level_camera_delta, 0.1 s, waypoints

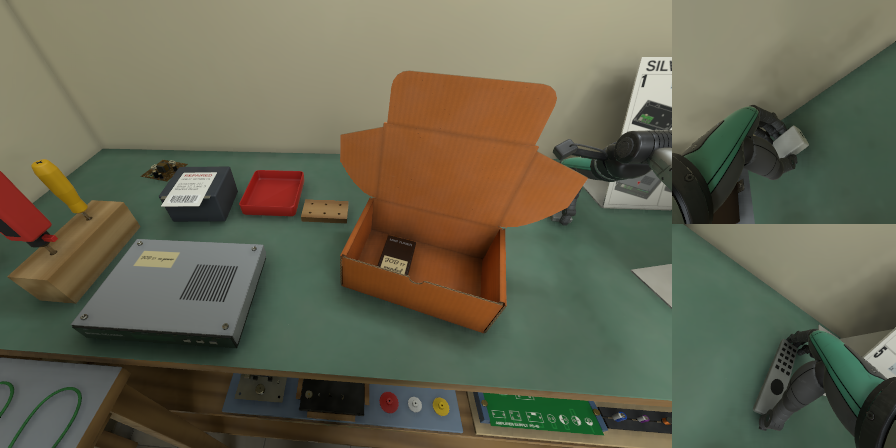R 486 425 502, 0 100 1, 23 -1 97, 96, tips 16 -22 118, 21 113 121, 4 113 122, -12 105 122, -28 103 103. L -689 399 325, 8 100 0, 100 -8 -6, 31, tips 17 -27 124, 21 -73 125, 4 -71 126, -12 -69 121, -27 -70 109. Base. Head 7 34. Camera 436, -1 70 72, 100 2 0

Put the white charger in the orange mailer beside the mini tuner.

R500486500500500500500t498514504i500481506m501492501r500500500l500500500 L500456500500500500486t500479494i500509499m500513496r500502499l500499500 B500500500 E496498
